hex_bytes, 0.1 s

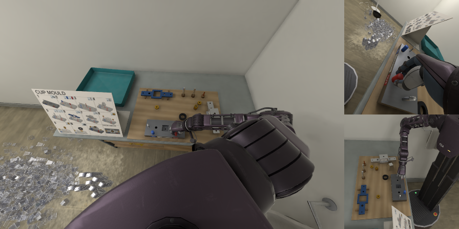R 22 653 220, -2 100 -2, -97 -1 24, 12, tips 13 25 105, 21 50 106, 5 50 105, -8 36 49, -18 34 44. Base. Head -28 62. Camera 722, 0 88 47, 100 0 0

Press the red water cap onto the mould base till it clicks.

7FF801805800800800DD38007E080680081B8068008148068008008007FC8007F0800800800800800
